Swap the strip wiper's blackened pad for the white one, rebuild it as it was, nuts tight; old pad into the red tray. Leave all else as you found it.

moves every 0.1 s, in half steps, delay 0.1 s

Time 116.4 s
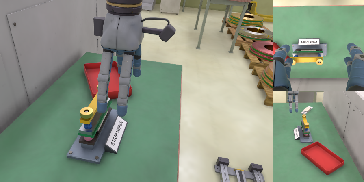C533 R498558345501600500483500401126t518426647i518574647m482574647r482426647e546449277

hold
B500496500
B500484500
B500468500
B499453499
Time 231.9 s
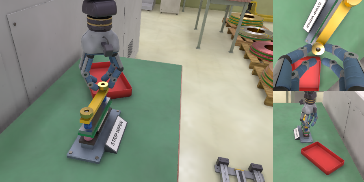C533 R481576379500600500419500442024t519480647i518520646m482513644r482489644e536458325

R488500483500380500500t499511496i500486496m500496499r500504499
R490498485500382500500t499510496i501487496m500500501r500499500
R492500485500382500500t498509497i501490497m500503501r500497501
R500500482502380500500t499507498i501492498m500505502r500495502
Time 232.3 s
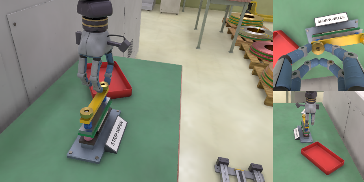C533 R479576377500600500477500403024t519480647i518520647m482508643r482494642e535458324

R502500482502392502500t499506498i501493498m500505502r500495502
R504500485500416502500i501493498m500504501
R503500492500446500500t499507498i501492498
R502500496500474500500t499509497i501491497m500499499r500501499
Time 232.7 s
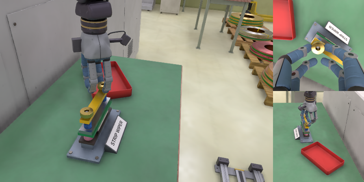C533 R479576373500600500552500415025t519479647i518520647m482514645r482489644e536457322

Rt500510497i501488496m500496499r500504499
Rt500511497i501488496
Rt500511496i501487495m500496498r500504498
R500500502500502500500t500506498i500493498m500499499r500501499
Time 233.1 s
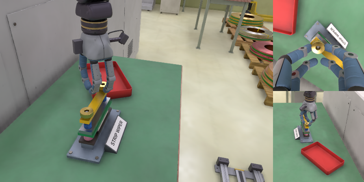C533 R479576373500600500558500418024t519480647i518520647m482511644r482492643e536457322

R500500502500508500500t499500500i500500501m500502501r500498501
R500500502500520500500t500499500i500501500m500504501r500496501
R498500504500536500500t500499500m500504501r500496501
R497500508500560500500t500499499i500501499m500503500r500497500
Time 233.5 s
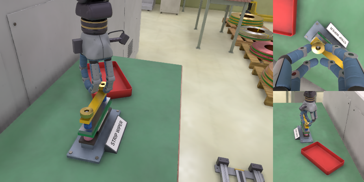C533 R479576373500600500550500413027t518478647i518521647m482512644r482490643e536457322

R495500513498588500500t500499500m500503501r500497501
R498500516498606500500t500495500i500505500m500506501r500494501
R502500518498612498500t500493500i500507500m500511502r500487502
R504500518500614498500t500495500i500506500m500511502r500487502
